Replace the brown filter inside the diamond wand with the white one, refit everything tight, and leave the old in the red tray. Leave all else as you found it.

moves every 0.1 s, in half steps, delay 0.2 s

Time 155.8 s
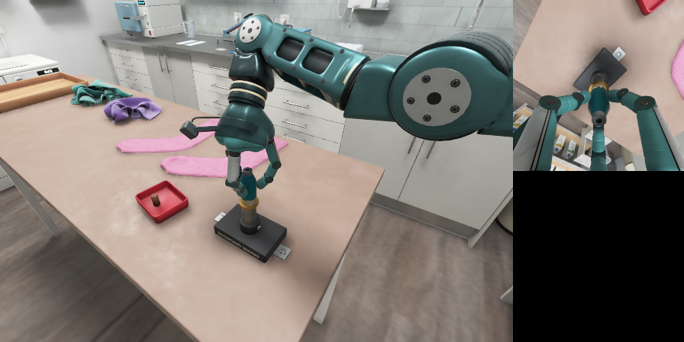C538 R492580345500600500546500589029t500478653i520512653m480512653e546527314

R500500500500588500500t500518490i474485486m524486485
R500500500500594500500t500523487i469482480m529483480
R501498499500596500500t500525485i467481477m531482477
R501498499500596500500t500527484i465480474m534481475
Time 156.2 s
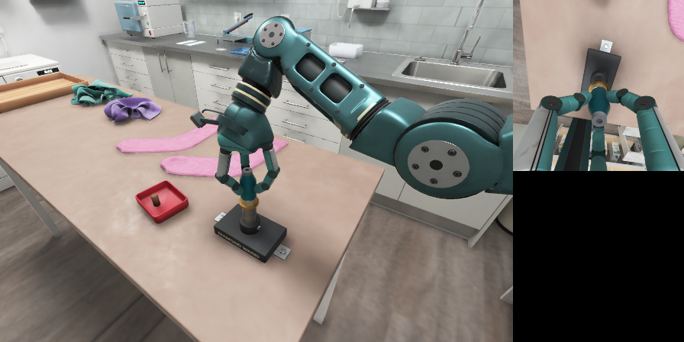C538 R492580345500600500592500539025t500480652i519511652m482510652e551544308

R501498499500596500500t500528482i463479472m535480473
R501498499501596499500
R501498499501590499500
R501496499500556500500
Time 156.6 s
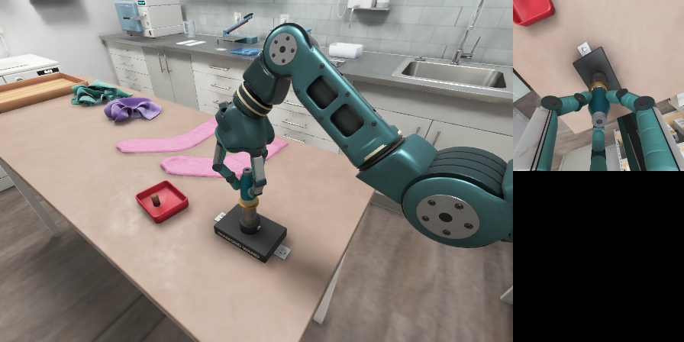C538 R492580345500600500595500468024t500480651i518511652m482510651e553553301

hold
hold
Rt500526485i466480475m532482476
Rt500518491i476486486m523487486
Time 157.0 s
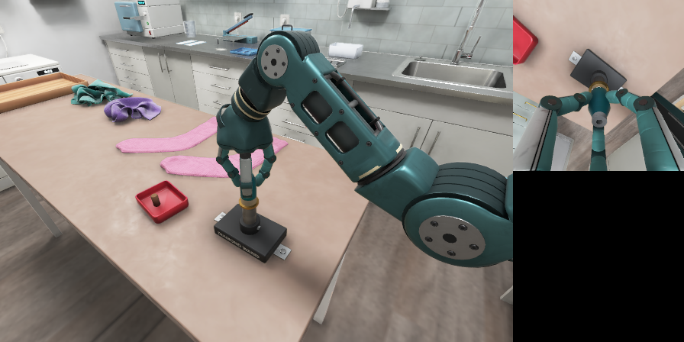C538 R492580345500600500588500453024t500480651i518511652m482510651e552554299

R503498497501498501500t500506497i491495496m508495496
R503498497500496500500t500499500i500500501m500500501
R501498499500494500500t500499500i501500500m499501500
R501498499500494500500t500499500i501501500m499501500
